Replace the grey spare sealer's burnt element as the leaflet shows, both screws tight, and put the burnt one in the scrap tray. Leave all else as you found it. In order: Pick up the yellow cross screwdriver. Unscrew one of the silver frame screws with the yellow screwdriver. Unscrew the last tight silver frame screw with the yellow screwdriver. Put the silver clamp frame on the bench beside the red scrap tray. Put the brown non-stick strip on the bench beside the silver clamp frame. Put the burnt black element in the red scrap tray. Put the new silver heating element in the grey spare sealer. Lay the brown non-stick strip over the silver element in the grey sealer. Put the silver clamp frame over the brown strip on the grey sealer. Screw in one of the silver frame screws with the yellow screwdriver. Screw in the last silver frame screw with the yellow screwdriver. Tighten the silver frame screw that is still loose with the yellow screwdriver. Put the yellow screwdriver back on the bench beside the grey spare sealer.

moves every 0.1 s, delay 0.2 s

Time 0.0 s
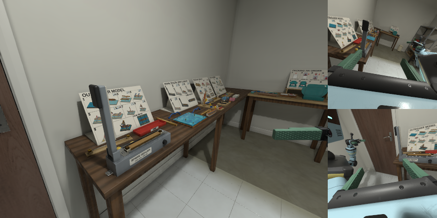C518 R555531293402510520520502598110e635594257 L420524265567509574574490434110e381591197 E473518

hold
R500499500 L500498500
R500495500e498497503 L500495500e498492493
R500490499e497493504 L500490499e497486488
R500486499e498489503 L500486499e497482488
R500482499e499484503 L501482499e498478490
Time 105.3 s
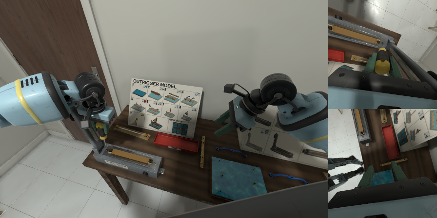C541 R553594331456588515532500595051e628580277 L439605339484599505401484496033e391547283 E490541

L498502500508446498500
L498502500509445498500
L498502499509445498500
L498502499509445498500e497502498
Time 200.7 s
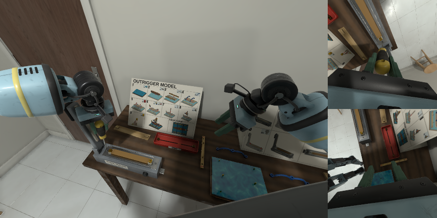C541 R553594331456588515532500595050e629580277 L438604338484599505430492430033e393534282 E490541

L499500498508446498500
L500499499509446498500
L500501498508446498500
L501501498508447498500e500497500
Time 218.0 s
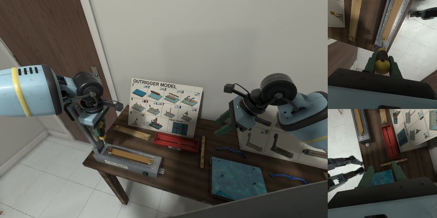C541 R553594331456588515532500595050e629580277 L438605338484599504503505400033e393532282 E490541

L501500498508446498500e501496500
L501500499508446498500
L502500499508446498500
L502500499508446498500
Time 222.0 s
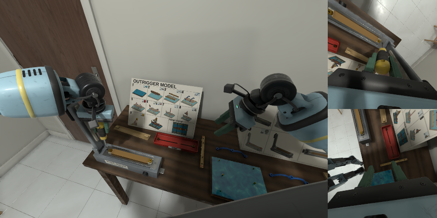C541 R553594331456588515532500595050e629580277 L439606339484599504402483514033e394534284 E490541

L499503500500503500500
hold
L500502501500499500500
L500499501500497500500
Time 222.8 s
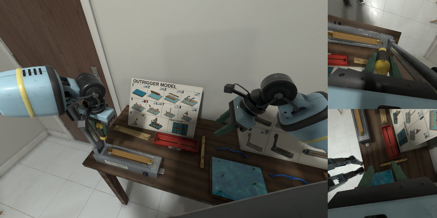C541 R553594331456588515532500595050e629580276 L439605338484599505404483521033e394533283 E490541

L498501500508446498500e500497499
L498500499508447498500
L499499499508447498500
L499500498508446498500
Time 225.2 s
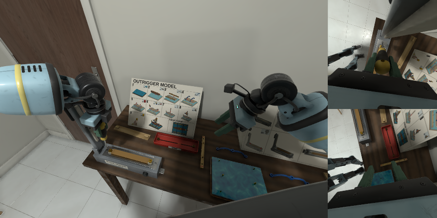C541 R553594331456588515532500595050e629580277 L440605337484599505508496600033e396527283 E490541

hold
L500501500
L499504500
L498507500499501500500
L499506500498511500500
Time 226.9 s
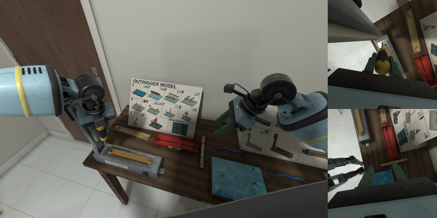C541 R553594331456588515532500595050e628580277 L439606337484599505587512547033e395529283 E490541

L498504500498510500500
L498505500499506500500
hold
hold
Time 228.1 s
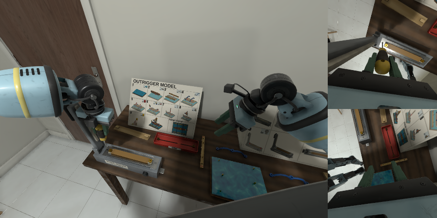C541 R553594331456588515532500595050e629580277 L438606337484599505597517481033e393531283 E490541

Le500499500
hold
hold
hold
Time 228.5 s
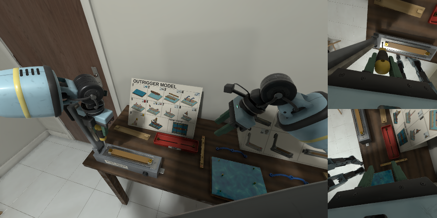C541 R553594331456588515532500595050e628580277 L438606337484599505593517469033e394530283 E490541

L498504500498512501500
L498504500496523501500
L497504500496527501500
L498504500496526501500
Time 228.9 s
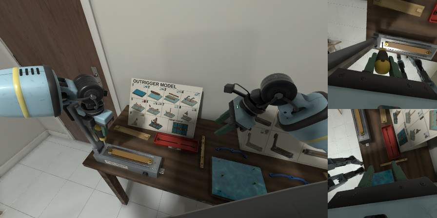C541 R553594331456588515532500595050e629580277 L438606337484599505589517457033e393531283 E490541

L498504501496523501500
L498504501496520501500
L498504500497515501500
L499504500499510501500
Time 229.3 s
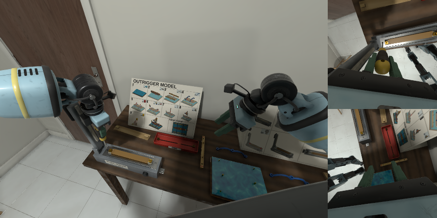C541 R553594331456588516532499595050e629580277 L438606337484599505568514428033e393531283 E490541

L499504500499506501500
hold
hold
L498504500498512501500e500499500
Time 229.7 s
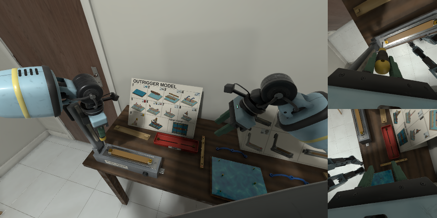C541 R553594331456588516532499595050e629580277 L438606338484599505558513420033e393532283 E490541

L498504500497523501500e500499500
L498504501496526502500
L498504501496526502500
L498504501496524501500
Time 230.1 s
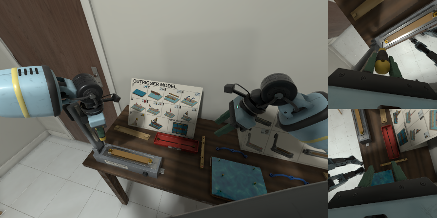C541 R553594331456588515532500595050e629580277 L438606338484599505535510407033e393531283 E490541

L498504501497520501500
L499504500498515501500
L499504500499511501500
L498504500499506501500
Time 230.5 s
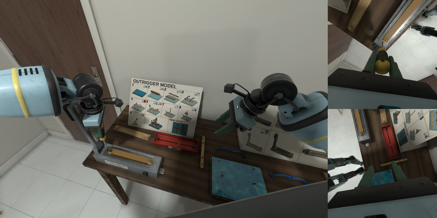C541 R553594331456588516532499595050e629580277 L438606338484599504509506401033e393532283 E490541

hold
hold
L499504501498512501500
L499504501497523502500
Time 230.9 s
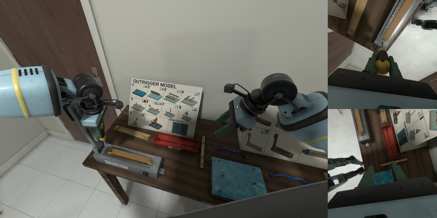C541 R553594331456588515532500595050e629580277 L438606338484599505502505400033e393532283 E490541

L499504501496527502500
L498504502496527501500e501500501
L498504502496527501500
L499505501496527502500
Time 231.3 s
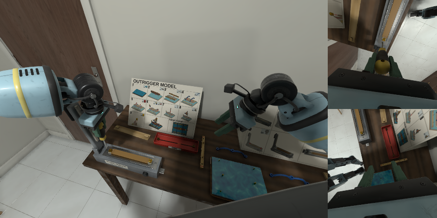C541 R553594331456588515532500595050e629580277 L438606338484599505472500404033e393532283 E490541

L500505501496527502500
L500505501496527502500
L499505501497524502500
L499505501498521501500
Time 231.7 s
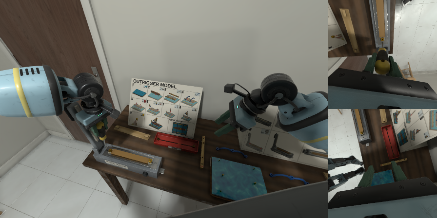C541 R553594331456588515532500595050e629580277 L438606339484599504435493425033e394532283 E490541

L499505501498516501500
L499505501499512501500
hold
L499505500500504501500
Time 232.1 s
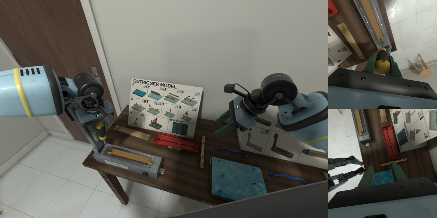C541 R553594331456588515532500595050e629580277 L438606339484599504421490440033e394533283 E490541

hold
hold
L499505500499513501500
L500505501497524501500
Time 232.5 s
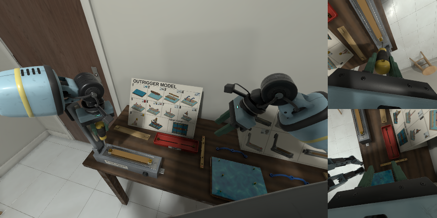C541 R553594331456588515532500595050e629580277 L438606339484599504419489442033e394533283 E490541

L500505501496528502500e501500501
L500505501496528502500e502499501
L500505500497528501500e500501500
L500505500496529501500
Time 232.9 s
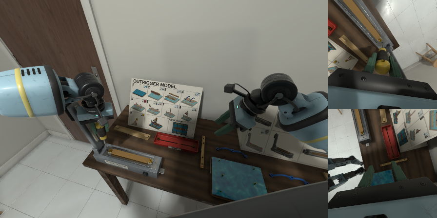C541 R553594331456588515532500595050e629580277 L438606339484599504406486469033e394532283 E490541

L500505501496529502500
L500505501496529502500
L500505501496526502500
L500505501497522501500
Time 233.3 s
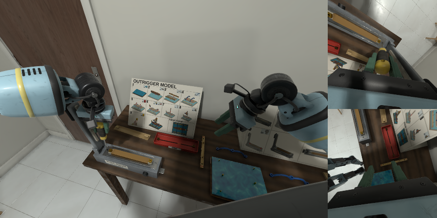C541 R553594331456588516532499595050e629580277 L439606339484599504402484508033e394533284 E490541

L500505500498518501500
L500505500499514501500
hold
hold
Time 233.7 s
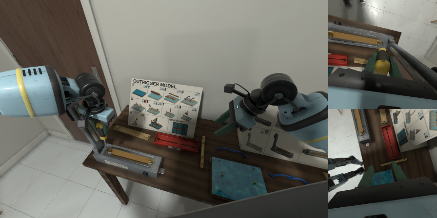C541 R553594331456588515532500595050e629580277 L439606339484599504407483533033e394533284 E490541

L500503501500501500500
L500501500501498500500
L501493500501498500500
L503484499501498500500
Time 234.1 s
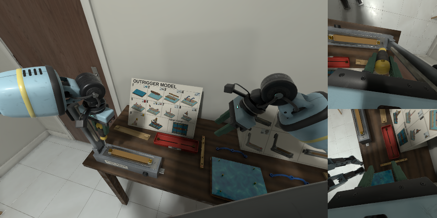C541 R553594331456588515532500595050e629580277 L439606339484599504407483533033e394533284 E490541

L508475498
L512474496500495500500e507483500
L515481495502477498500
L515490495505457497500
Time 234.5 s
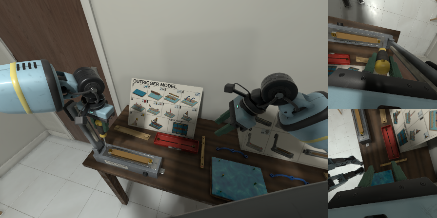C541 R553594331456588516532499595050e629580277 L442598338484599505406483530033e395528283 E490541

L516497495506448497500
L518497495506446496500e508493503
L519498494506447496500
L520499493506448497500
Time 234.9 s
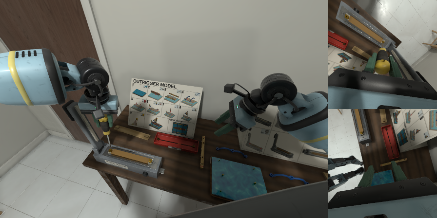C541 R553594331456588515532500595050e629580277 L448594336485599503406487467033e399525284 E490541

L520500493505448497500
L520500494505448497500e510493503
L521500493505448497500e512491503
L522500492504446497500e513491504
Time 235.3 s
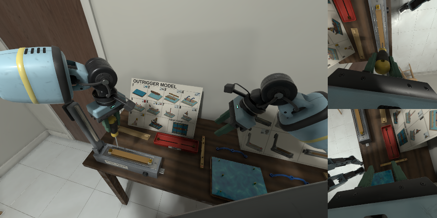C541 R553594331456588515532500595050e629580277 L457594333489599502458497409033e403523286 E490541

L522500492503446497500
L522500492503445497500
L523498492503445498500
L523500492503445498500e517488502
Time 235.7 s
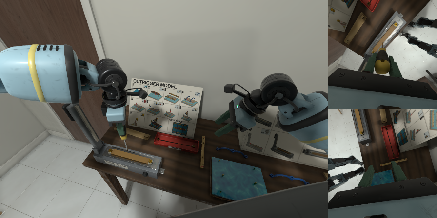C541 R553594331456588515532500595050e629580276 L466593329492600501537504407033e409519287 E490541

L523500493503445498500e517487501
L523499494502445498500e519489502
L524500494500445498500e520490502
L524500494500446498500
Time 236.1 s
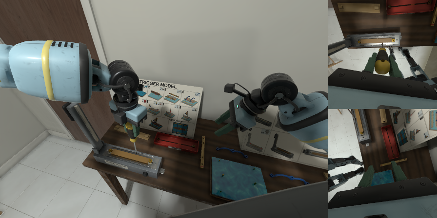C541 R553594331456588516532499595050e629580277 L476593326495600501594505465033e417514288 E490541

L523500495501445498500
L521502495500446498500
L519504495500450498500
L517507496500457499500
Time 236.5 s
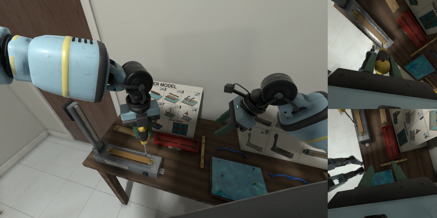C541 R553594331456588515532500595050e629580277 L487594323498600500589502546033e425510288 E490541

L512514497500472500500
L508521498
L504517499
L501506500500500499500
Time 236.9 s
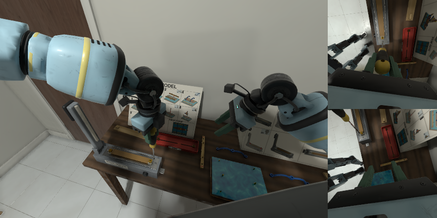C541 R553594331456588515532500595050e629580277 L493599321499600500554500584033e432510289 E490541

hold
L499500500500500500500
L500500500
hold
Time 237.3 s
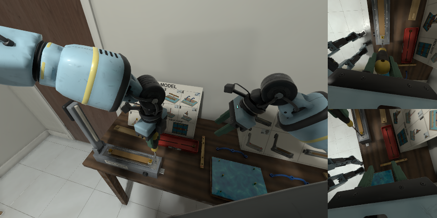C541 R553594331456588515532500595050e629580277 L494601321500600500553500585033e433510290 E490541

hold
hold
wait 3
L499505501
L498510502
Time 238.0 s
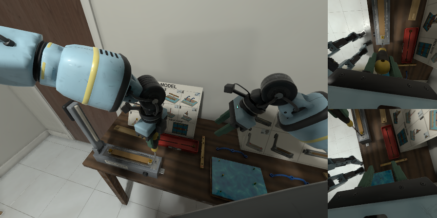C541 R553594331456588515532500595050e629580277 L494602321500600500554500584033e433510290 E490541

L498513501
L499511501500501500500
L500507500500510500500
L499505499501520500500
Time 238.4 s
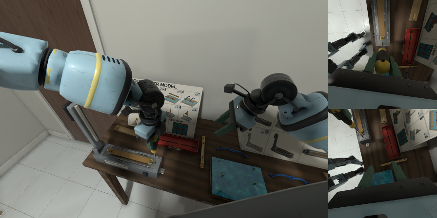C541 R553594331456588515532500595050e629580277 L493606322500600500554500584033e433513291 E490541

L499505499501524500500e497505502
L499505500500525500500e497505502
L498505500500525500500
L498505499500525500500
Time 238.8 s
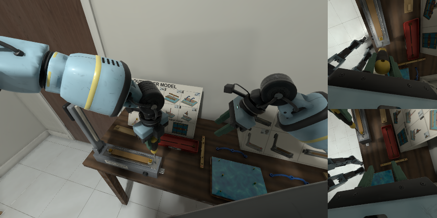C541 R553594331456588515532500595050e629580277 L493606322500600500578500562033e432515292 E490541

L498504499500526500500
L498504500500526500500
L498504500500526500500
L498504499500525500500
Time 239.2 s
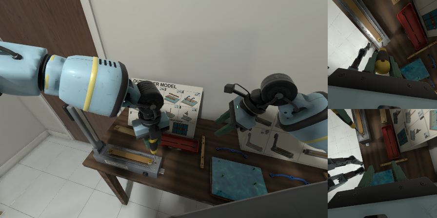C541 R553594331456588515532500595050e629580277 L493606321500600500596500529033e429517292 E490541

L498504499501522500500
L498504500500519500500
L499504500500514501500
L499504500500510501500
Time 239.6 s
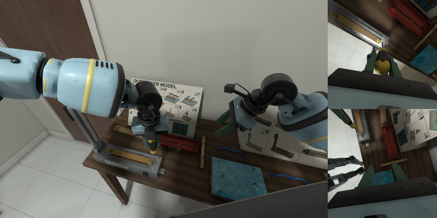C541 R553594331456588515532500595050e629580277 L492606321501600500600499497033e427520293 E490541

hold
hold
hold
L499505500500512500500
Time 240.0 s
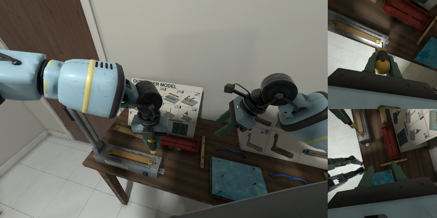C541 R553594331456588515532500595050e629580277 L492606321500600500599500488033e427520293 E490541

L498505500500524500500
L498505500501527500500
L498505500501527500500e499504501
L499505501500524501500
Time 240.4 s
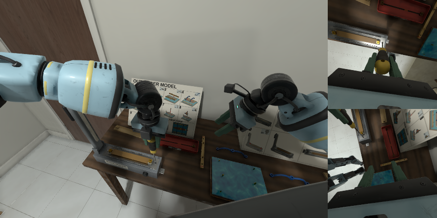C541 R553594331456588515532500595050e629580277 L492606321501600500593499463033e425522293 E490541

L499505501500520501500
L498505500501516501500
L498505500501511500500
L498505500500506500500
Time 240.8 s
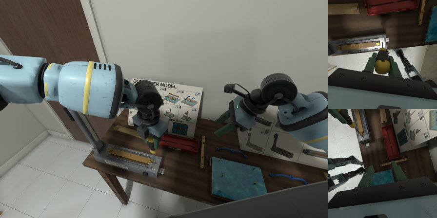C541 R553594331456588515532500595050e629580277 L492606322500600500578500437033e425523294 E490541

L499505501500503501500
hold
L499505500
L499505500501502501500
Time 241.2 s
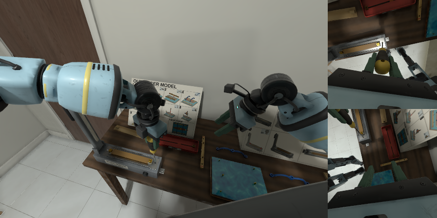C541 R553594331456588515532500595050e629580277 L492606322501600500574499433033e425523294 E490541

L498505500501512501500
L498505501500522500500
L498505501500526500500
L498505501501527501500
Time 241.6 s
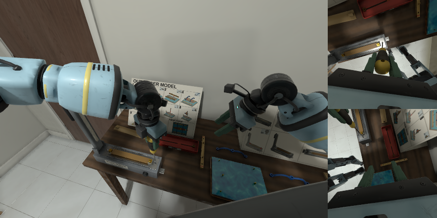C541 R553594331456588515532500595050e629580277 L492606322501600500563499422033e424524294 E490541

L498505501501524501500
L498505501501520501500
L498505501500516501500
L498505501500512501500
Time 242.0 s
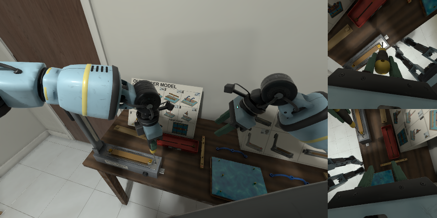C541 R553594331456588515532500595050e629580277 L491606322501600500533500405033e423526294 E490541

hold
hold
hold
L499505501501513501500
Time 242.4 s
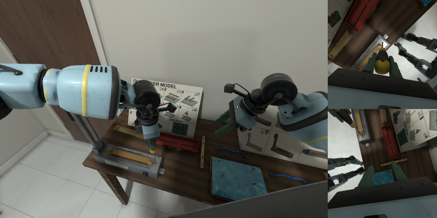C541 R553594331456588515532499595050e629580277 L491606322501600500523499403033e423527294 E490541

L499505501501524501500
L499505502501527501500e501503501
L498505502501527501500e501502501
L499505502501525501500
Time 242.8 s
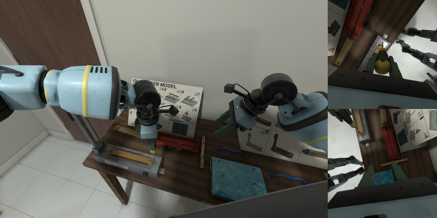C541 R553594331456588515532500595050e629580277 L492606323501600499497500400033e423528295 E490541

L499505501501521501500
L499505501501516501500
L498505501501511501500
L498505501501507501500
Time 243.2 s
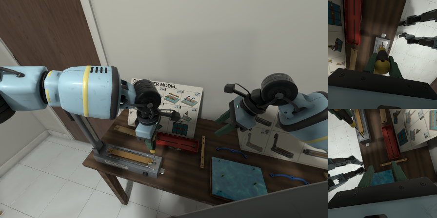C541 R553594331456588515532500595050e629580277 L492606323501600499468500405033e422529295 E490541

hold
hold
L499505501501512501500
L499505502501523501500
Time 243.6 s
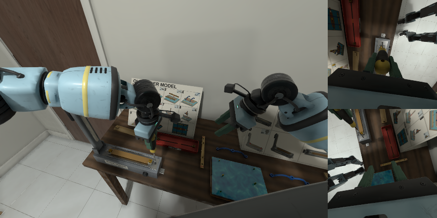C541 R553594331456588516532499595050e629580277 L492606323501600499463500407033e422530295 E490541

L499505502501528501500
L499505501501528501500
L499505501502528500500
L499505501502528500500e501502500
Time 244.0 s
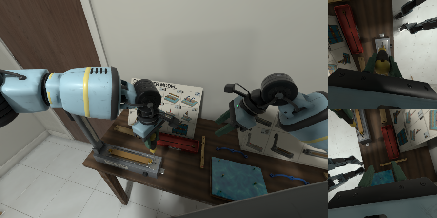C541 R553594331456588515532500595050e629580277 L492606323501600499430500429033e422531295 E490541

L499505502501528501500
L500505502501528501500
L500505501501525501500
L499505501502522501500
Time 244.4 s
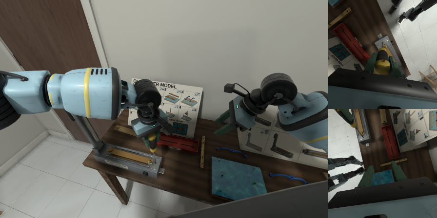C541 R553594331456588515532500595050e629580277 L492606324501600499410500456033e422533296 E490541

L499505501502517500500
L499505501501512500500
L499505501501508501500
hold
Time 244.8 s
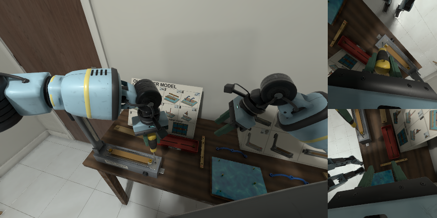C541 R553594331456588515532500595050e629580277 L492606324501600499403501477033e422534296 E490541

hold
L499505501501513501500
L500505501501523501500
L500505501502527500500
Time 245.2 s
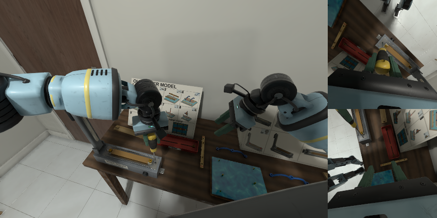C541 R553594331456588515532499595050e629580277 L492606324501600499401500485033e422534296 E490541

L500505501502527500500
L500505501501524500500
L500505501501521500500
L500505500502517500500e501499500
